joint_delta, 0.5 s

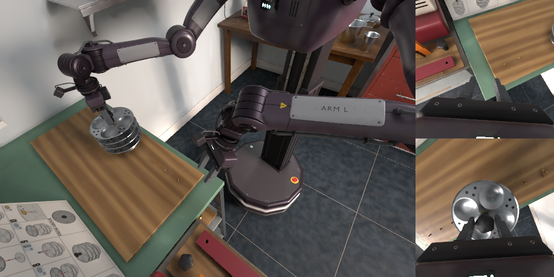R joints 47 8 17 51 -43 -100 -141, 644 -326 976, 1 0 -100, -22 -97 0, 46. L joints 60 43 -83 107 -53 -43 -62, 513 93 947, 48 -14 -86, -28 -96 0, 42. Torso joints 842. Base. Camera 659 354 1460, -35 -53 -77, -77 63 -9

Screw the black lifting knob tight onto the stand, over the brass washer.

R494498489508553501571483 L500500500499500501499500 B500500500
